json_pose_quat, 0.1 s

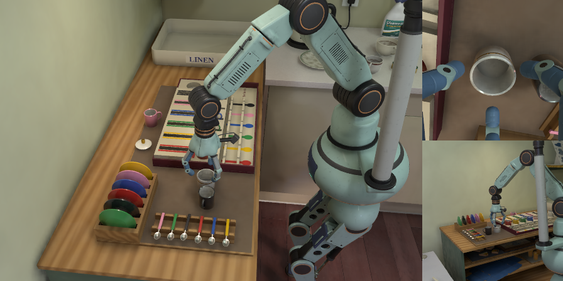R 442 220 76, 0 0 -100, 26 97 0, 69, tips 0 -43 147, 37 21 147, -36 21 146. Base. Camera 315 1126 940, 9 -77 -63, -99 -12 0
{"arm": {"position": [0.442, 0.220, 0.076], "rotation": [0.001, 0.129, 0.992, 0.000], "gripper": 0.069, "thumb": [0.000, -0.043, 0.147], "index": [0.037, 0.021, 0.147], "middle": [-0.036, 0.021, 0.146]}, "base": [0.000, 0.000, 0.000]}

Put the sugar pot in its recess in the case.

{"arm": {"position": [0.442, 0.220, 0.072], "gripper": 0.072, "thumb": [0.000, -0.044, 0.147], "index": [0.038, 0.022, 0.147], "middle": [-0.038, 0.022, 0.146]}}
